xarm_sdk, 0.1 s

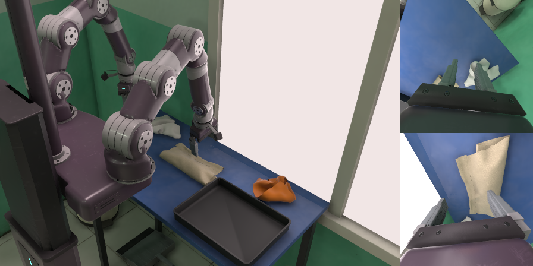R 487 -66 104, 23 14 -96, -97 2 -23, 94. L 416 283 152, 0 0 -100, 86 51 0, 41. Base. Camera -444 -913 1041, 60 56 -58, 69 -72 1
right.set_servo_cartesian([487.2, -66.2, 103.7, -166.6, 8.3, -89.3])
right.set_gripper_position(850)
left.set_servo_cartesian([416.4, 282.5, 151.9, 179.8, 0.0, 120.9])
left.set_gripper_position(368)
base.move(0.0, 0.0, 0.0)

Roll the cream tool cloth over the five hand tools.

right.set_servo_cartesian([497.7, -69.6, 102.2, -164.8, 3.9, -90.1])
left.set_servo_cartesian([416.3, 282.6, 151.9, 179.8, 0.0, 120.9])
base.move(0.0, 0.1, 0.0)
